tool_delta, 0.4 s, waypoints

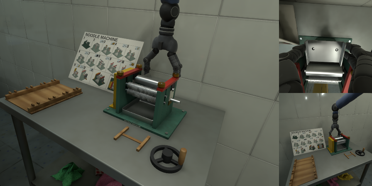R 115 245 738, 0 100 1, 86 0 -52, 113, tips 0 -69 177, 15 66 178, -15 67 178. Camera 1193, 4 42 91, 100 -8 0

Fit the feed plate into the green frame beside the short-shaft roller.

R499500508500500500485t500536498i500470499m500471500
